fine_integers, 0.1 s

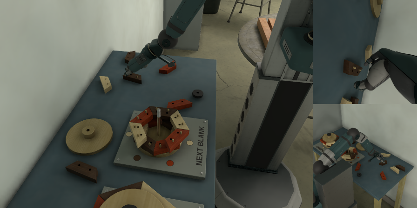R 9 -670 51, -55 -39 -74, 68 -72 -14, 39, tips 14 10 124, 15 84 126, 7 44 74. Base. Camera 848 -402 631, -73 -15 -66, -19 98 -1
871,-67023,5149,25686,11104,-10682,3879,1444,992,12421,1484,8362,12557,657,4381,7380,0,0,0

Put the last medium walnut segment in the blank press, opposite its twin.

867,-67048,4544,25553,11172,-10767,3915,1457,965,12419,1488,8421,12558,659,4382,7391,6,0,-2
